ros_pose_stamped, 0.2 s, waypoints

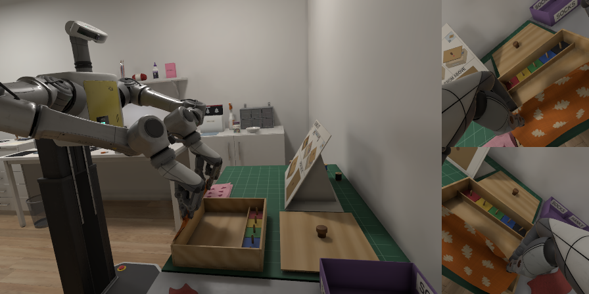R 583 -393 123, -16 1 -99, 99 0 -16, 0, tips 17 43 135, 18 58 136, 7 48 68, -12 47 60. L 585 -192 125, -16 1 -99, -99 0 16, 0, tips 17 -42 135, 18 -56 136, 7 -48 68, -11 -46 60. Base. Camera 820 -1007 430, -21 96 -21, 98 20 -8
right_pose: {position: {x: 0.5832, y: -0.3926, z: 0.1231}, orientation: {x: -0.705, y: -0.705, z: 0.053, w: 0.060}}
right_gripper: {position: 0.0000}
right_thumb: {thumb_x: 0.0172, thumb_y: 0.0434, thumb_z: 0.1355}
right_index: {index_x: 0.0183, index_y: 0.0575, index_z: 0.1363}
right_middle: {middle_x: 0.0065, middle_y: 0.0482, middle_z: 0.0676}
right_ring: {ring_x: -0.0116, ring_y: 0.0470, ring_z: 0.0599}
left_pose: {position: {x: 0.5848, y: -0.1920, z: 0.1251}, orientation: {x: 0.704, y: -0.706, z: -0.060, w: 0.050}}
left_gripper: {position: 0.0000}
left_thumb: {thumb_x: 0.0170, thumb_y: -0.0416, thumb_z: 0.1347}
left_index: {index_x: 0.0185, index_y: -0.0560, index_z: 0.1359}
left_middle: {middle_x: 0.0066, middle_y: -0.0483, middle_z: 0.0677}
left_ring: {ring_x: -0.0108, ring_y: -0.0463, ring_z: 0.0600}
base: {forward: 0.0000, left: 0.0000, turn_left: 0.000}

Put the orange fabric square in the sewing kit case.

right_pose: {position: {x: 0.6351, y: -0.3933, z: 0.0839}, orientation: {x: -0.705, y: -0.704, z: 0.066, w: 0.066}}
right_thumb: {thumb_x: 0.0238, thumb_y: 0.0883, thumb_z: 0.1112}
right_index: {index_x: 0.0275, index_y: 0.0136, index_z: 0.1099}
right_middle: {middle_x: 0.0065, middle_y: 0.0479, middle_z: 0.0684}
right_ring: {ring_x: -0.0116, ring_y: 0.0471, ring_z: 0.0600}
left_pose: {position: {x: 0.6367, y: -0.1919, z: 0.0854}, orientation: {x: 0.702, y: -0.706, z: -0.066, w: 0.063}}
left_gripper: {position: 0.0003}
left_thumb: {thumb_x: 0.0229, thumb_y: -0.0825, thumb_z: 0.1123}
left_index: {index_x: 0.0266, index_y: -0.0148, index_z: 0.1102}
left_middle: {middle_x: 0.0066, middle_y: -0.0481, middle_z: 0.0674}
left_ring: {ring_x: -0.0108, ring_y: -0.0455, ring_z: 0.0607}
base: {forward: 0.0002, left: -0.0003, turn_left: 0.000}
